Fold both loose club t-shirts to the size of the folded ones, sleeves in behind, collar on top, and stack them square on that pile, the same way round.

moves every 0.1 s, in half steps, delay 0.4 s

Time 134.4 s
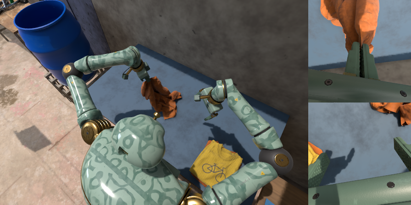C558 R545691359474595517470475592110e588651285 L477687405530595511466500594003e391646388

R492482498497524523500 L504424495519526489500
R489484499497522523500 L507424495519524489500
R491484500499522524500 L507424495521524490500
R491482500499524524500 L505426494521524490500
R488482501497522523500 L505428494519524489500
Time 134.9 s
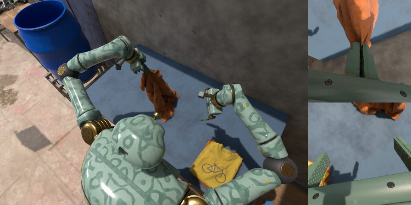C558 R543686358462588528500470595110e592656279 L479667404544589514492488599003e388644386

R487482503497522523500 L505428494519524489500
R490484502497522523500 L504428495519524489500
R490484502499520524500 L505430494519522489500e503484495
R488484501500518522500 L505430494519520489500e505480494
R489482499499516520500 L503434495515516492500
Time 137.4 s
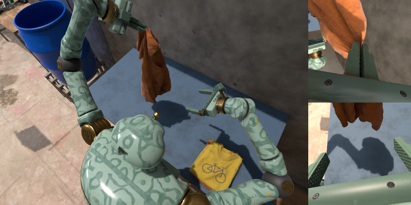C558 R533671359431550552560500580110e596673270 L483604401574564521533439572003e400625382

hold
hold
hold
hold
hold
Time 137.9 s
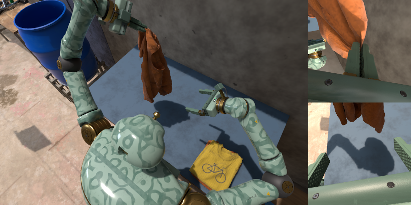C558 R533671359431550552560500580110e596673270 L483604401574564521533439572003e399625382

hold
hold
hold
hold
hold
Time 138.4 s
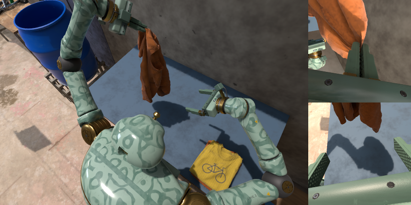C558 R533671359431550552560500580110e596673270 L483604401574564521533439572003e399625382

hold
hold
hold
hold
hold
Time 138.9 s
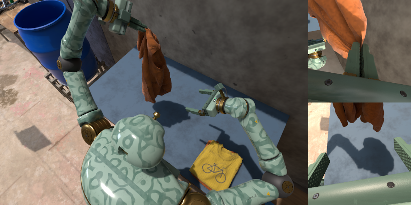C558 R533671359431550552560500580110e596673270 L483604401574564521533439572003e399625382

hold
hold
hold
hold
hold
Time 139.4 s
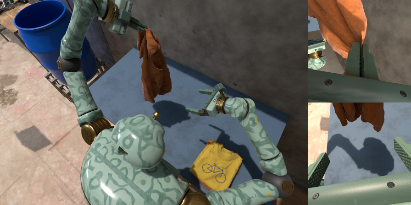C558 R533671359431550552560500580110e596673270 L483604401574564521533439572003e399625382

hold
hold
hold
R482502509504500506491
R462504519508500511479
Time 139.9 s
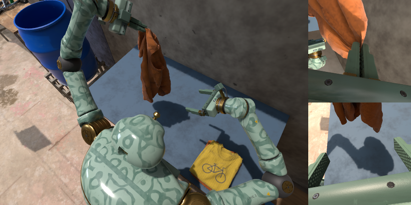C558 R533671359431550552560500580110e596673270 L483604401574564521533439572003e399625382

R448506528511500514500
R443506530513500515487
R438506530512502517500
R438506532512502517488
R440506531514500518500
R444506528514500518491
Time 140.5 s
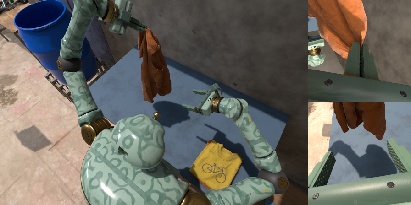C558 R526672363428543554560500580089e594678274 L483604401574564521533439572003e399625382

R449506526511502514500
R456504521510502512500
R474502512505500507500
hold
hold
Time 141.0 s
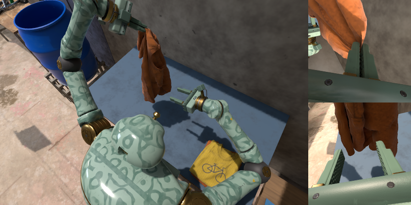C558 R510674372423524558560500580055e588688283 L483604401574564521533439572003e400625382

hold
hold
hold
hold
hold
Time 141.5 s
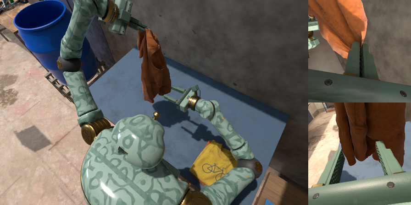C558 R504675375422517560561500580055e585692287 L483604401574564521533439572003e400625382

R490494506
R481488515500500500497
R478484518
R478482518
R479484516
R480484514
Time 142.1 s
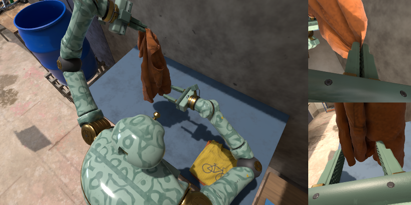C558 R503674377422518560561500580055e584692287 L483604401574564521533439572003e399625382

R487490509
hold
hold
hold
hold
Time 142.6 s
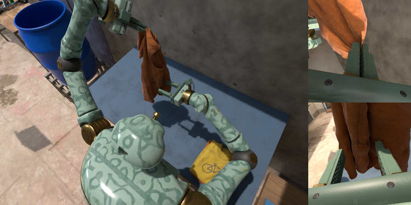C558 R497670381422518559560500580052e581688294 L483604401574564521533439572003e400625382

hold
hold
hold
hold
R497498501502500501497
R490498506
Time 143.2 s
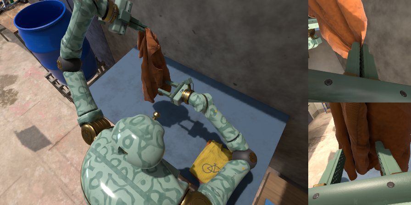C558 R497670382422518560561500580052e580688295 L483604401574564521533439572003e399625382

R483500512
R480500514
R481500515
R481498515
R482498514501500498497
R488498510
hold
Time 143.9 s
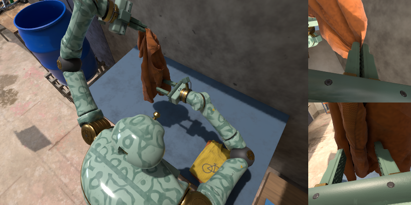C558 R495670384422517560561500580049e578688297 L483604401574564521533439572003e399625382

hold
hold
hold
hold
hold
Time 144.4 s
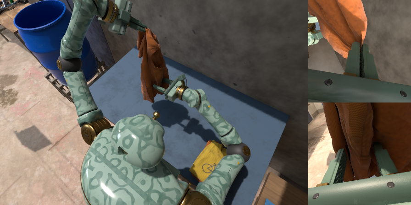C558 R491670387422517560560499580046e575687301 L483604401574564521533439572003e400625382

R499500497500500500460
R499500497500500500460
R499498497500500500472
hold
R500498500
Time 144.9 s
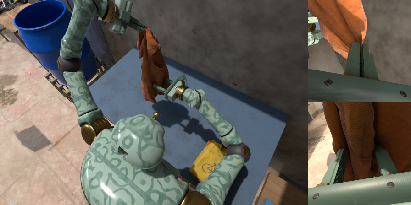C558 R491670387422517560560499580046e575687301 L483604401574564521533439572003e399625382

hold
hold
hold
hold
hold
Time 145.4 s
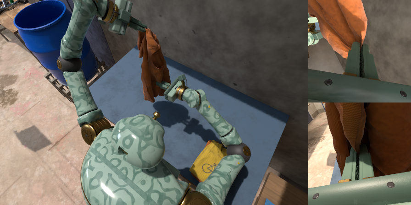C558 R491670387422517560560499580003e575687301 L483604401574564521533439572003e399625382

hold
hold
hold
hold
hold
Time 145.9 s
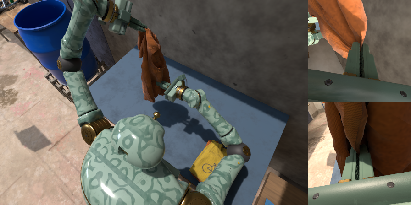C558 R491670387422517560560499580003e575687301 L483604401574564521533439572003e399625382

hold
hold
hold
hold
hold
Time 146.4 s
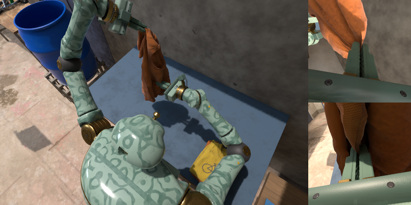C558 R491670387422517560560499580003e575687301 L483604401574564521533439572003e399625382

hold
hold
hold
hold
R513494491500502496500 L495498502
R527488482499504493500 L490498506
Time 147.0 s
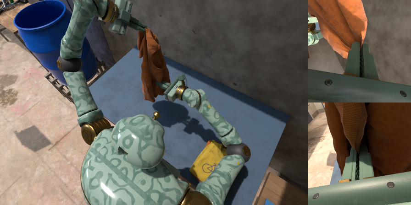C558 R491670387422517560560499580003e575687301 L483604401574564521533439572003e399625382

R534482477498506490500 L488500507502500501500
R535480475497506487500 L488500507
R537478474498506486500 L488500507501498503500
R540474473498506486500 L488500507501498503500
R542470474497506483500 L490500506
R542468474497506483500 L490500506501500503500
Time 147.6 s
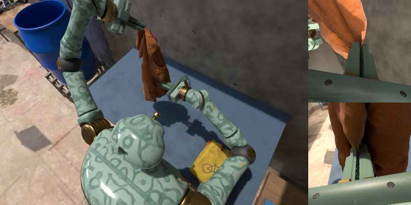C558 R496668384424521562563497578003e579684298 L481604402573564521533438571003e399626382

R542464474497506483500 L493502505503498504500
R544462475498508481500 L496504505502498505500
R542456474496508480500 L496506503
R538454476496508480500 L495508502500500504500
R540452477496508480500 L494510504502498505500
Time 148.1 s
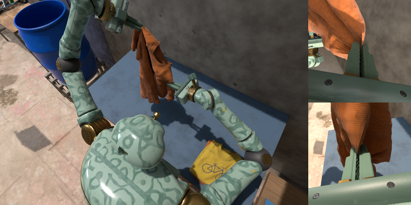C558 R507661377432533565566490574003e587672290 L479604405572566522534439571003e398626382

R539452479496506480500 L496510503502498505500
R537450478496508480500 L498512499502500505500
R535450479497508479500 L498516499499500506500
R535450479496510476500 L501520498499498506500
R534454481495510473500 L505522494499498506500
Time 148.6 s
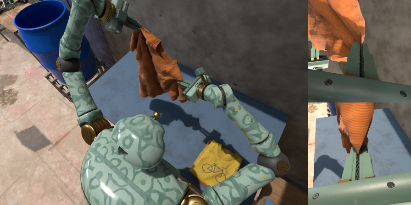C558 R518649371444546569569480570003e590657283 L477606406569569524536439571003e398626382

R531456482495510473500 L507526490499500506500
R529456483497510474500 L508530488499500506500
R526456484496510476500 L510532489502500505500
R525458486497510479500 L511532487500500504500
R522464486496508480500 L511530487500500504500
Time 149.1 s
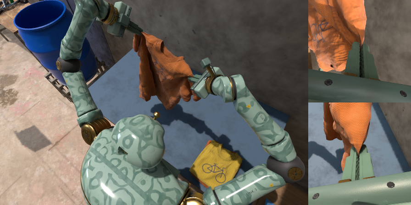C558 R528636365460559570569468565003e589641278 L478611406564572525538441571003e398627382

R517468488498506481500 L510526489500500504500
R510480494 L506516492
hold
R500498500500502500500
hold
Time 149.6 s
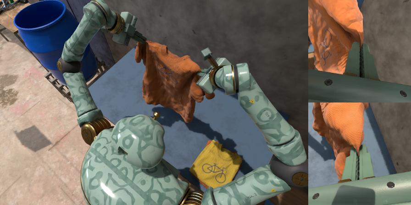C558 R535625361480568570566456561003e583626273 L481620403561575525541443571003e397630384

hold
R499500497
hold
hold
hold
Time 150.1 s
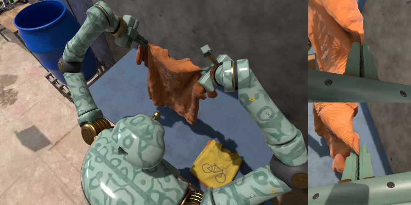C558 R537622360485569570565454560003e581623273 L482622402560576525542444571003e397630384

hold
hold
hold
hold
hold
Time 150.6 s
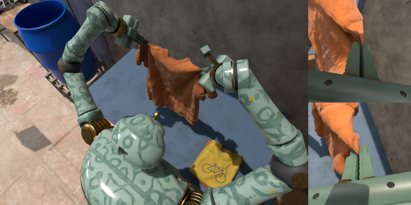C558 R537623360485569570565454560003e582624273 L482622402560576525542444571003e397630384

hold
hold
hold
hold
hold
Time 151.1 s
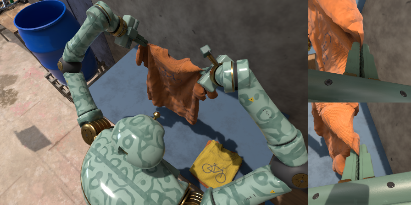C558 R537623360485569570565454560003e582624273 L482622402560576525542444571003e397630384

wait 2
B499503500
B498512500
B495523500
B493532501
B492538501
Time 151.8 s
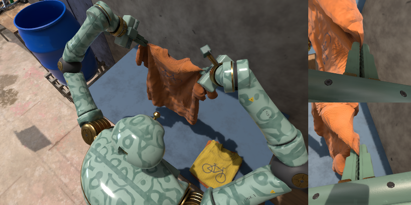C558 R537623360485569570565454560003e582624273 L482622402560576525542444571003e397630384

B492541501
B492540500
B493535500
B494527501
B496516501
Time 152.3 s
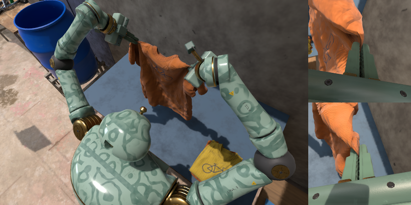C558 R524623366485569570565454560003e569624279 L469622408560576525542444572003e384630390

hold
hold
hold
hold
hold
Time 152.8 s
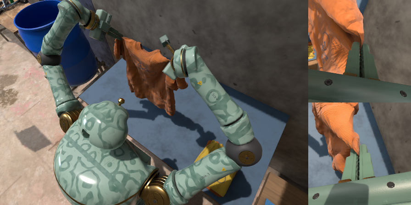C558 R508623374485570570565453560003e554623286 L453622415560576525541444572003e369630397

hold
hold
hold
hold
hold
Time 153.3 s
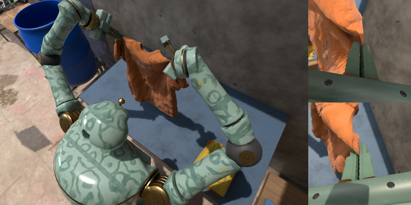C558 R508623373484569570565454560003e554624286 L453622415560576525541444572003e369630397

R500498491497504505500 L509498504505504503500
R501498485496508509500 L522498511511508505500
R500498482495510511500 L529500514512510508500
R501498480494512513500 L529500514512512508500
R499498479493512514500 L531500515514512507500
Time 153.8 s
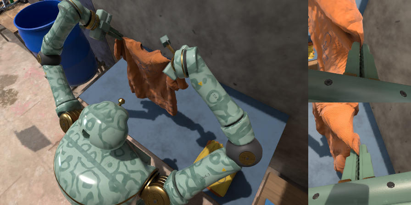C558 R508623373484569570565454560003e554624286 L453622415560576525541444572003e369630397

R499498479492512516500 L533498514516512508500
R500498478492512516500 L536498513516514508500
R499500475492514516500 L537498511518514509500
R496500476489514517500 L538500510517514511500
R496498476489514517500 L539498506519516511500
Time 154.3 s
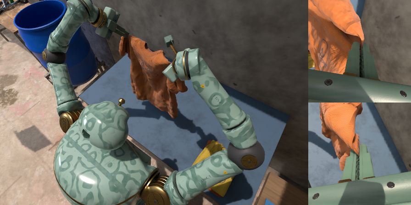C558 R509622369483571568575465556003e555623284 L461622419557577528552440561003e376628399

R496498476491516518500 L542500505520516510500
R495498473490516520500 L541500502520516510500
R495498473489516519500 L541498498520516510500
R493500474489516519500 L541498493519516511500
R491500473487516518500 L542498492519516511500
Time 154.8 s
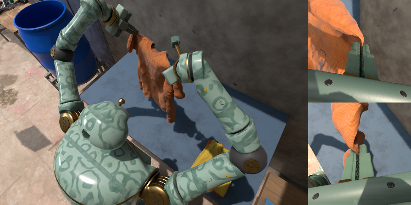C558 R508622363480574564586482548003e556624281 L471622422554578533565437542003e387626400

R494500472486516520500 L546500489519516511500
R492500471486516520500 L546500487516516512500
R490502471484518519500 L550502484518518513500
R490500471484518519500 L550500484519518511500
R490500471485516517500 L551500483519516511500
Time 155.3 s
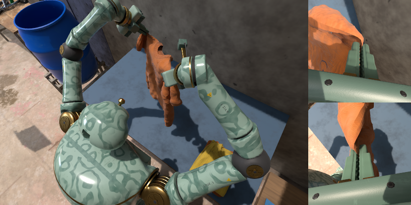C558 R507623356476576560594503534003e557624279 L483622421551577538577439520003e398625400

R489502472484516519500 L552502481518516513500
R489502472484518519500 L553502479518516513500
R489502477484518519500 L554502477519516511500
R490500479486516520500 L552502476519518511500
R491500482485516517500 L550502476518518513500
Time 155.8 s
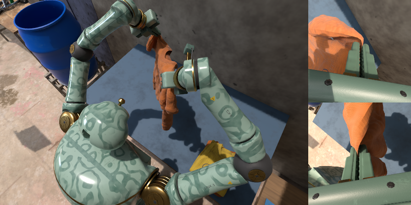C558 R504623349471579553596524517003e558624277 L496623418549576543585447497003e412623397

R493502483484516514500 L548502475516516512500
R492502485484518514500 L547502472516516512500
R494502486484518514500 L545502471515516514500
R493502488484518514500 L545502471514516513500
R495502488485516513500 L545502471514514512500
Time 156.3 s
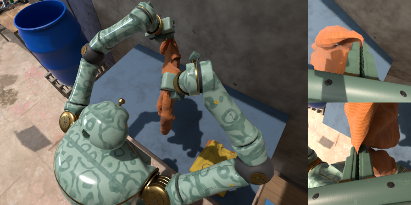C558 R502624343464581547591542498003e559625275 L511624412546574548589461475003e426622391

R493504488485516513500 L544502470514514512500
R495504488487516514500 L542502469514514512500
R495502491488514512500 L539502470513514511500
R495502491488514512500 L537504469513514511500
R495502493488514510500 L534502472511512510500
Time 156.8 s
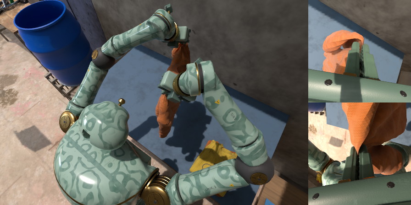C558 R500624339461582541583551476003e559626275 L524625404544573552588477458003e439622383

R496502494488512510500 L533502474511512510500
R496502494489510508500 L531502473509510509500
R497502496491510509500 L528502476510508507500
R496500498 L516500486507506504500
hold
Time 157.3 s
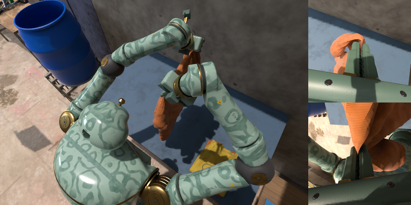C558 R499626337456582536571556458003e560627275 L536626396543572555583493444003e451623370

hold
hold
hold
hold
hold
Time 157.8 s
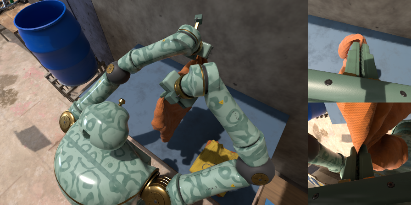C558 R498626336454582535565558451003e560628275 L541626392543570557580500440003e455624364

hold
hold
hold
hold
hold
